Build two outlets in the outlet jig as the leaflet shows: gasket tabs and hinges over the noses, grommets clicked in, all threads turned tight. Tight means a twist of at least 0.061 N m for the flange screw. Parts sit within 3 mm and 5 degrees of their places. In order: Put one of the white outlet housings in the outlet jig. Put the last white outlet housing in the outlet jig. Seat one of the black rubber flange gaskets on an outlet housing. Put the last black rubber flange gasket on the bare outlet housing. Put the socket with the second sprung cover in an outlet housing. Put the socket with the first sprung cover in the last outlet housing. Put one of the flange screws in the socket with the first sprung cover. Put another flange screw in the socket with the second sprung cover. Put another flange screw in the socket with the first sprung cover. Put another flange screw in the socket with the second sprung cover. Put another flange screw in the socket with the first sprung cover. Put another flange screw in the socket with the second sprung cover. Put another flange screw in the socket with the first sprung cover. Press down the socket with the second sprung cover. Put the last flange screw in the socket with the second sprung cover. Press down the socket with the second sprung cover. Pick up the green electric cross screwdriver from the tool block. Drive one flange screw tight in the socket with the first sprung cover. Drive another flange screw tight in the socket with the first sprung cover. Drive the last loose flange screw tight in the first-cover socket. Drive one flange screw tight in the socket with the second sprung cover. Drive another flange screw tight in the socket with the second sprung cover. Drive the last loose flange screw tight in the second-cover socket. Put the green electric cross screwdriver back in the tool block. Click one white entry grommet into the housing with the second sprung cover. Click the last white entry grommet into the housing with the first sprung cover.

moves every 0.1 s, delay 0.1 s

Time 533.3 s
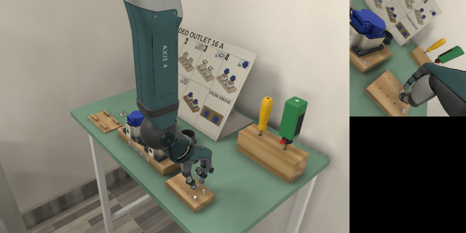C533 R524640394508599491574500567006t515532624i516562625m506544574e492500371

hold
hold
hold
Rt500505500i500495500
hold
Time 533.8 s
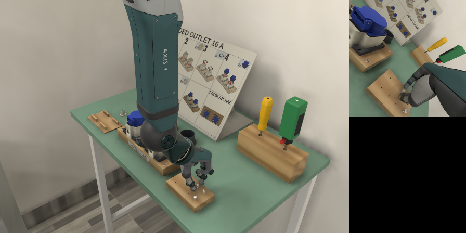C533 R524641395509599491574499567006t515532624i516562625m506544574e492501372

Ri500495500
Rt500501500
Rt500501500m500500499
Ri500498500
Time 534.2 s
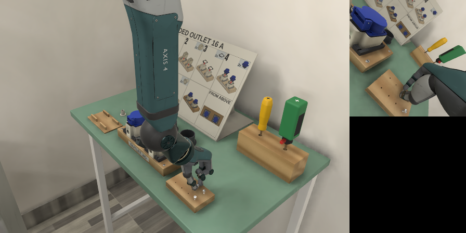C533 R524641395509599491574499567000t515536624i516557626m506544574e492501372

Ri500498499
Rt500502499m500500499
hold
hold
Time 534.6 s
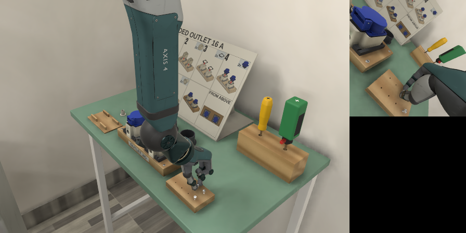C533 R524641395509599491574499567000t515536624i516556625m506544573e492501372

Rt500502500
hold
R500499500
hold
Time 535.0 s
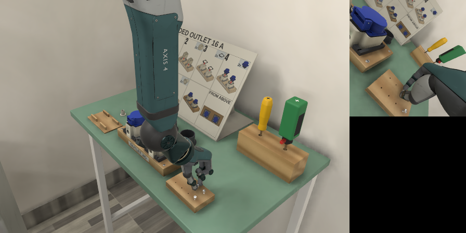C533 R524641395509599491574499567000t515536624i516556625m506544572e492501372

R500498500
R500495500
R500493500
R500490500
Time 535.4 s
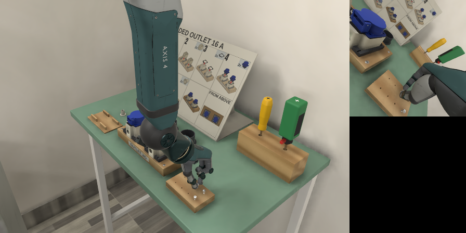C533 R524639395509599491574499567000t515536625i516556625m506544572e492500371

R499486501
R493482505504503501500
R484479512509507502500
R475478519515511503500
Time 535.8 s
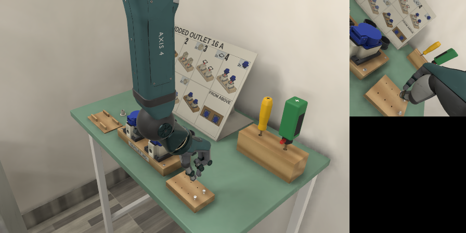C533 R521633396507600496576497564000t515536625i516556625m506544572e490494371

R468478524519514505500
R467480525520514507500
R469482523519512507500
R473487522517509506500
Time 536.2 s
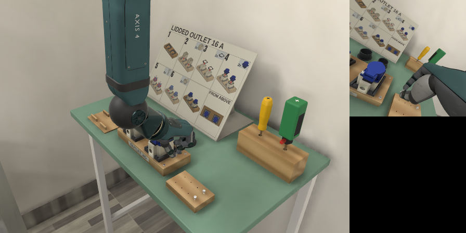C533 R508623407500598522588489546000t515536625i516556625m506544572e483488376

R478494521514507506500
R484502518510504505500
R492508514505501503500
R497509509502500501500
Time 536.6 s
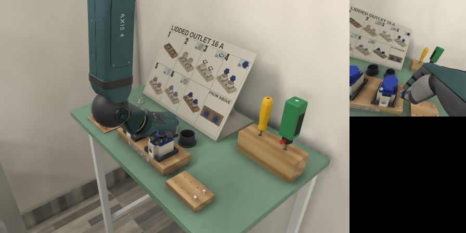C533 R499621415495592539593489536000t515536625i516556625m506544572e478489382

R499505504
R499501501501500500500
hold
hold
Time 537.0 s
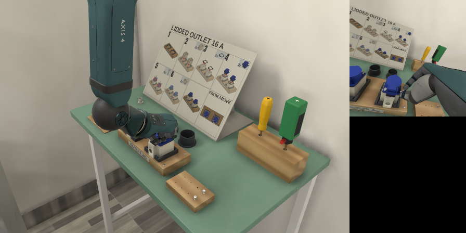C533 R499623417495591541593489536000t515536625i516556625m506544572e478491384

R498502502502495492500
R496503503503492485500
R497503503502494489500
R499503503
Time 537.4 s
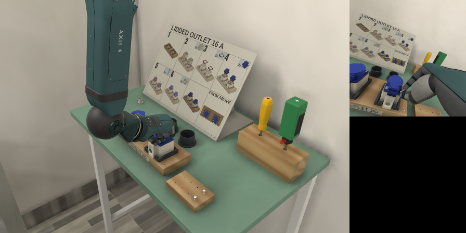C533 R498624418504590543588476542000t515536625i516556625m506544572e478496386

R499503502
R499502501
R500502501
R500502501500500500500
